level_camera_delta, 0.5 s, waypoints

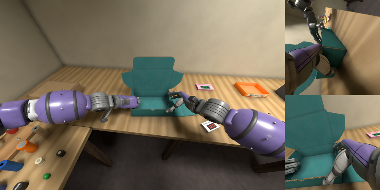R 145 409 338, -67 71 21, 30 0 95, 96, tips 15 -16 121, 25 110 122, 3 112 123, -12 104 121. L -56 452 364, 10 75 65, -99 9 4, 11, tips 14 -34 123, 21 -58 124, 4 -60 124, -12 -58 121. Base. Head 0 46. Camera 474, 0 72 69, 100 0 0

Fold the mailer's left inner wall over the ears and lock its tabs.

R500504501498500500500t500501500i496498501m501498500r500500500 L497518503503500502498t502498500i500500500m500500500r500501500 B500500500 E500500
